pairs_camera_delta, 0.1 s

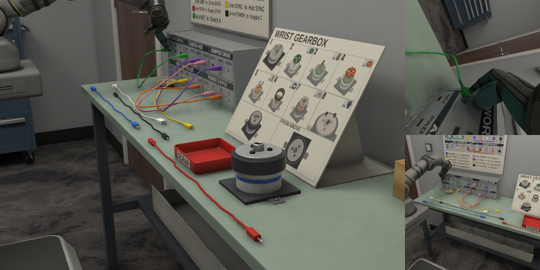R -133 -331 2069, 42 78 47, -38 -32 87, 3, tips 17 28 104, 14 49 105, 5 38 52. Base. Camera 1224, -4 -95 -30

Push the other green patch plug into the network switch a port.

position x=+3 y=+1 z=-1 rotation rx=+0.0 ry=+0.6 rz=-0.2 grip=-3 thumb thumb_x=+0 thumb_y=+29 thumb_z=-14 index index_x=+5 index_y=-28 index_z=-16 middle middle_x=+0 middle_y=+0 middle_z=+0 | base forward=+0 left=+0 turn_left=+0.0
